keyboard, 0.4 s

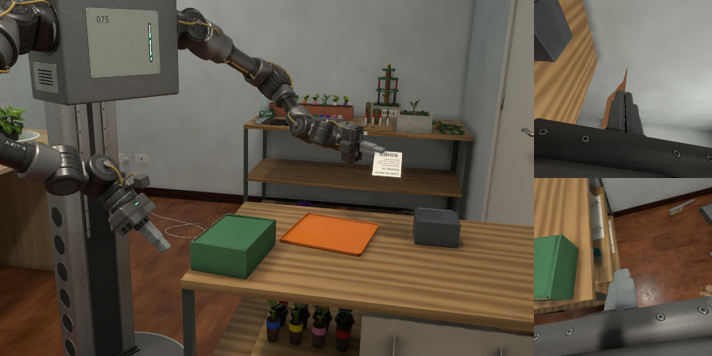R -219 458 1045, 68 72 -14, -20 0 -98, 0. L 331 334 1455, 73 10 -68, -5 -98 -20, 0. Base. Camera 1350, 0 28 96, 100 -2 0

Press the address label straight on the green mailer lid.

R> d5 r3 w18 L> a90 f19 s30 k1 e1 x1
